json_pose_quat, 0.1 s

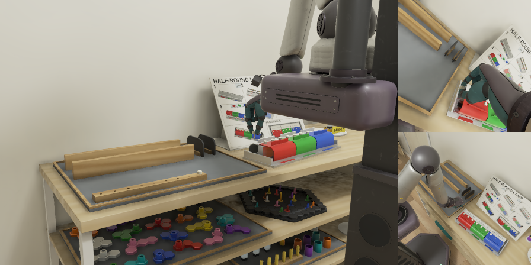R 426 -85 119, 0 0 -100, 100 4 0, 1, tips 15 36 124, 16 59 126, 7 45 65, -10 41 58, -22 41 52. Base. Camera -440 708 369, 81 -54 -22, -55 -83 1
{"arm": {"position": [0.426, -0.085, 0.119], "rotation": [0.000, 0.694, 0.720, 0.000], "gripper": 0.001, "thumb": [0.015, 0.036, 0.124], "index": [0.016, 0.059, 0.126], "middle": [0.007, 0.045, 0.065], "ring": [-0.010, 0.041, 0.058], "little": [-0.022, 0.041, 0.052]}, "base": [0.000, 0.000, 0.000]}

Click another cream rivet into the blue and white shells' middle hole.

{"arm": {"position": [0.435, -0.160, 0.119], "rotation": [-0.001, 0.688, 0.726, -0.001], "gripper": 0.000, "thumb": [0.016, 0.043, 0.122], "index": [0.017, 0.052, 0.123], "middle": [0.006, 0.044, 0.065], "ring": [-0.010, 0.042, 0.058], "little": [-0.021, 0.041, 0.052]}}
